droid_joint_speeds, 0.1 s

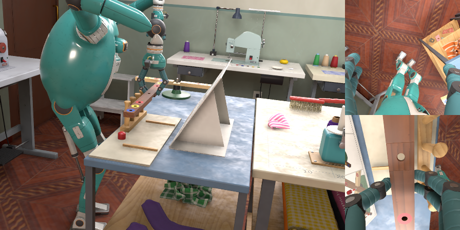R joints 65 124 -67 107 -67 70 18, 320 -557 964, -1 0 -100, -95 31 0, 30, tips 0 -24 145, 12 23 147, -12 23 146. L joints 66 90 -17 122 -69 112 2, 353 328 1077, 0 1 -100, 59 -81 -1, 126, tips 0 75 145, 12 -74 147, -12 -74 147. Torso joints 449. Base. Camera 280 -1950 1325, 9 95 -31, 100 -7 7

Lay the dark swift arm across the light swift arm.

[0.05, -0.25, 0.48, 0.44, -0.17, 0.26, 0.85, 0.88, 0.000, 0.000, 0.000, 0.000, 0.000, 0.000, 0.000, 0.000, 0.000, 0.01, 0.00, 0.00, 0.00, 0.00, 0.00, 0.00, 0.00, 0.000, 0.000, 0.000, 0.000, 0.000, 0.000, 0.000, 0.000, 0.000, 0.000, 0.000, 0.000, 0.00]
